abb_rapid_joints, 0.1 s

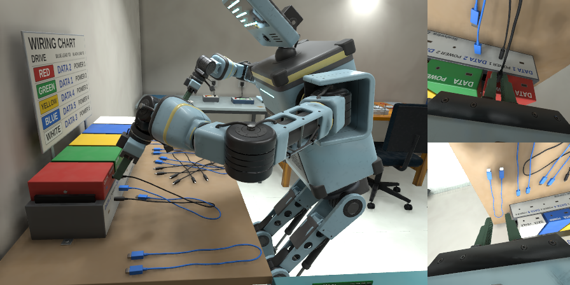R joints 124 86 -86 131 76 -76 46, 454 -386 1011, 51 0 -86, -1 100 0, 28. L joints 106 42 -79 98 58 -77 56, 632 222 931, 50 0 -87, 0 100 0, 11. Torso joints 406. Base. Camera 457 948 1288, -11 -93 -34, -99 10 5
T_ROB_R: MoveAbsJ [123.8,86.3,-86.5,131.1,75.8,-76.1,46.2], vmax, fine, tool0;
T_ROB_R: g_MoveTo 28.2;
T_ROB_L: MoveAbsJ [105.6,42.3,-79.3,97.9,57.7,-77.1,56.5], vmax, fine, tool0;
T_ROB_L: g_MoveTo 10.6;
Set_torso [406.3];
Set_base [0.0,0.0,0.0];

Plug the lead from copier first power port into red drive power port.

T_ROB_R: MoveAbsJ [123.8,86.4,-86.5,131.2,75.8,-76.1,46.2], vmax, fine, tool0;
T_ROB_L: MoveAbsJ [105.7,42.4,-79.2,98.1,57.7,-77.3,56.6], vmax, fine, tool0;
T_ROB_L: g_MoveTo 22.6;
Set_base [0.1,0.0,0.0];
